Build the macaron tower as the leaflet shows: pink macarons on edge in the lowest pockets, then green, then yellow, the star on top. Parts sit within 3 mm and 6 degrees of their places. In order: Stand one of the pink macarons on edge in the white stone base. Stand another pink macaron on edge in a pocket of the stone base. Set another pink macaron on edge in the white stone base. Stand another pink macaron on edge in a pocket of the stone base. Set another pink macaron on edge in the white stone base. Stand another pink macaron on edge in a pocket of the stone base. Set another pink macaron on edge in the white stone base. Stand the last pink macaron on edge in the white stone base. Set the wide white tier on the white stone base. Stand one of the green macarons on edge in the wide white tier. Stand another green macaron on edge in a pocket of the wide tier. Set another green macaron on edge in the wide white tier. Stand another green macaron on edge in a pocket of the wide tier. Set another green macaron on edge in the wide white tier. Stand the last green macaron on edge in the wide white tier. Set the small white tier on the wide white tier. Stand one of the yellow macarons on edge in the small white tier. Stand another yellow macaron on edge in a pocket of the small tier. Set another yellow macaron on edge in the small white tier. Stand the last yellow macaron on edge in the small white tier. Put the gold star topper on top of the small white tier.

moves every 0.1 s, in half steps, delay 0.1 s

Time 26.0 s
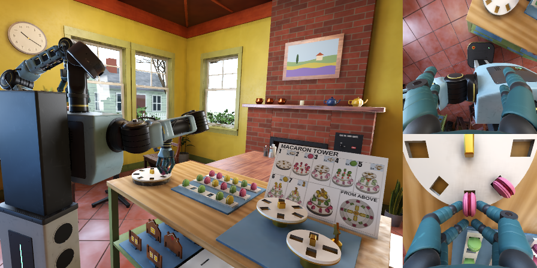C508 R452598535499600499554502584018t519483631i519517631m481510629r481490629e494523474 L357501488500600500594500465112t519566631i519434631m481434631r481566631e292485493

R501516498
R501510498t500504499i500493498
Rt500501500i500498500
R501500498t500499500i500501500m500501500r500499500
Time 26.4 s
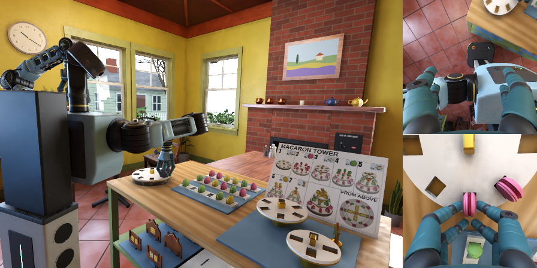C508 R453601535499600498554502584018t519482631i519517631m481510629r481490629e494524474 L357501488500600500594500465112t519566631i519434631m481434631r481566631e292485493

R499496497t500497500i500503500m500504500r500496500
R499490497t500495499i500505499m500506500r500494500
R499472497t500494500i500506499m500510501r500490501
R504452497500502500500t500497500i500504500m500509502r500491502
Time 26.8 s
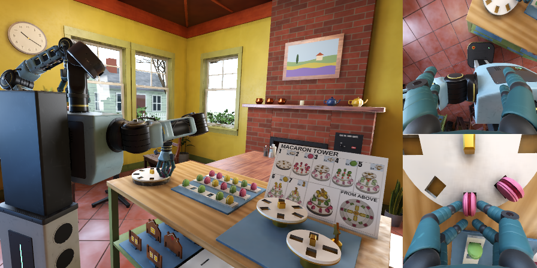C508 R453600534499600498554502584025t519479630i519520631m481514629r481486629e494524474 L357501488500600500594500465112t519566631i519434631m481434631r481566631e292485493

R522442495500508500500m500508502r500492502
R545444491500520500500
R574462485500544500500m500503501r500497501
R593482479500566500500
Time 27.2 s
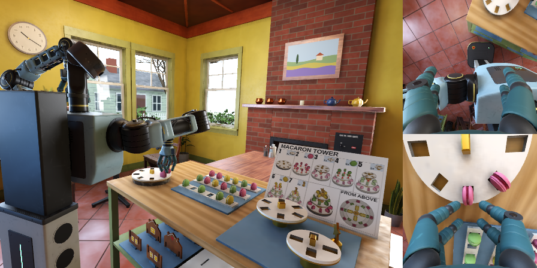C508 R457591534499600499560502580031t519476631i519524631m481522631r481478631e498520469 L357502488500600500594500465112t519566631i519434631m481434631r481566631e292485493

R598498477500582500500e536494449
R594506477499590497500m500501500r500499500
R585508482499592497500
R579508483499592497500
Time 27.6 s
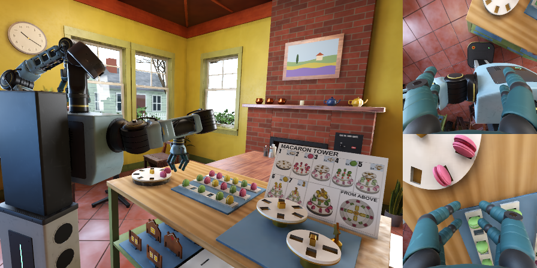C508 R473591530498600499590502544031t519476631i519524631m481523631r481477631e504520461 L358501488500600500594500465112t519566631i519434631m481434631r481566631e292485493

R576508486501592498500
R575508488499592497500
R577508489499592497500
R580508491499590497500
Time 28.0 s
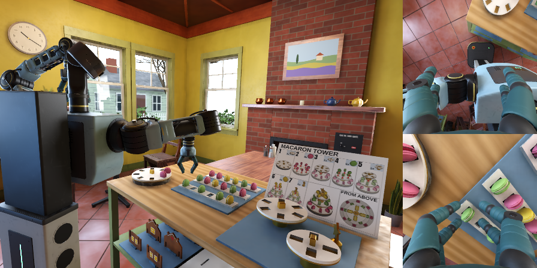C508 R486592528499600500600501491031t519477631i519524631m481523631r481477631e507521456 L358501488500600500594500465112t519566631i519434631m481434631r481566631e292485493

R587508491501586498500e510500480
R590510493501580498500
R579508494501562498500
R561506494499544497500
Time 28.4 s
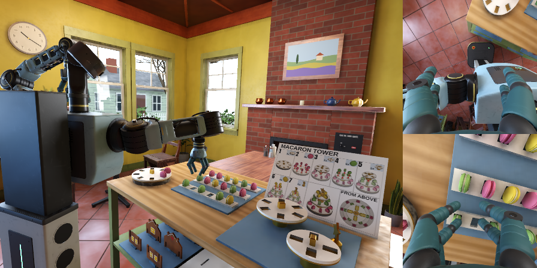C508 R501594527499600500583501445031t519477631i519524631m481524631r481476631e508521453 L358501488500600500594500465112t519566631i519434631m481434631r481566631e292485493

R538502496
hold
hold
hold
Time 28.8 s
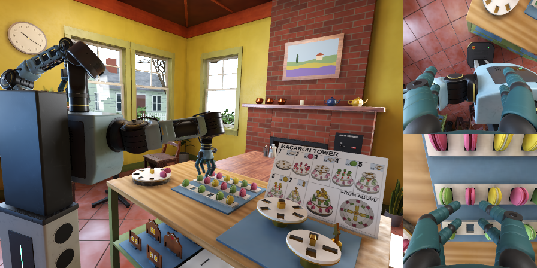C508 R507595527500600500575500433031t519477631i519524631m481524631r481476631e508522453 L358501488500600500594500465112t519566631i519434631m481434631r481566631e292485493

R499498497500500500500
hold
R499510497
R499532497
R499548497502502501500
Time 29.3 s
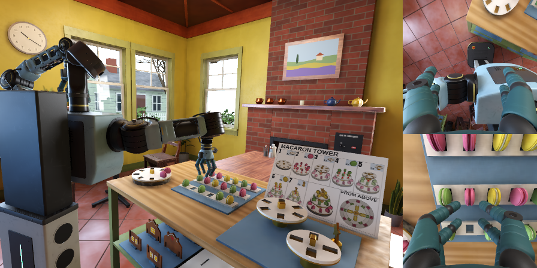C508 R507596527500600500575500433031t519477631i519524631m481524631r481476631e508523453 L358501488500600500594500465112t519566631i519434631m481434631r481566631e292485493

R499552497
R496544498t500504501i500495500m500495500r500505500
R496532498
R498520499t500504500i500495500m500495500r500505500
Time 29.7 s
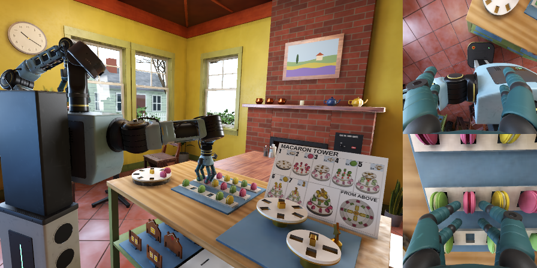C508 R507604527499600500574500433025t519479631i519521631m481521631r481479631e508526454 L358501488500600500594500465112t519566631i519434631m481434631r481566631e292485493

Rt500505500i500495500m500495500r500505500
Rt500504499i500496499m500496499r500504499
R499500497t500506498i500491497m500492497r500508497
R499484497
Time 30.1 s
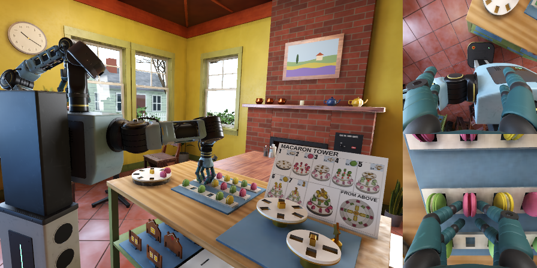C508 R507606527499600500574501433019t519483631i519518631m481515630r481485630e508526454 L358501488500600500594500465112t519566631i519434631m481434631r481566631e292485493

R499458497t500506498i500491497m500494498r500506498
R491432496500496500500
R478422491500492500500
R445430480498482499500
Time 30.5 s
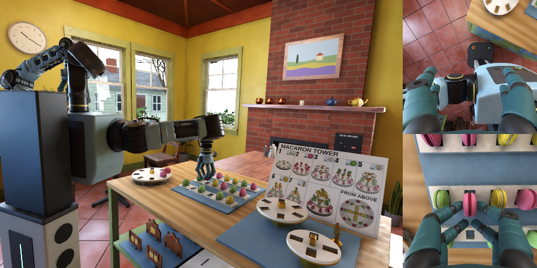C508 R506597526499600501575501434018t519483631i519517631m481510628r481490628e509523452 L358501488500600500594500465112t519566631i519434631m481434631r481566631e292485493

R404448468498468499500e503472481
R368466460498454499500e500476491
R344478459500440500500e494476504
R333482467499432502500
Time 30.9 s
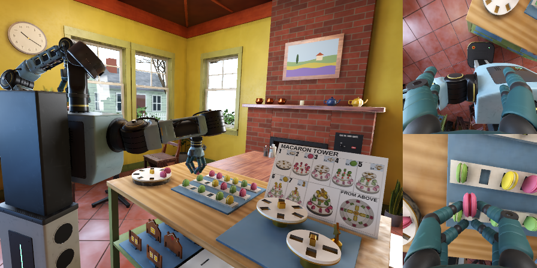C508 R487590521501600501588500453018t519483631i519517631m481510628r481490628e509519449 L358501488500600500594500465112t519566631i519434631m481434631r481566631e292485493

R328484478499426502500
R326486490497426501500
R327486502497428501500
R332496511499436502500
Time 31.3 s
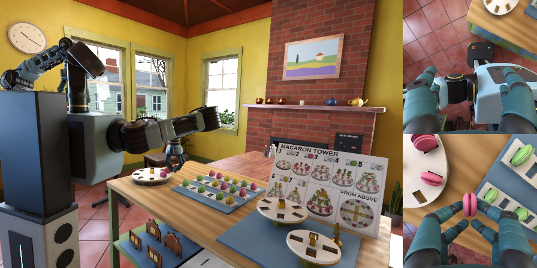C508 R459587519501600500600499493018t519483631i519517631m481510628r481490628e504516460 L358501488500600500594500465112t519566631i519434631m481434631r481566631e292485493

R343514521498446504500e424496601
R376532521498460504500
R420546514
R460544505501490503500
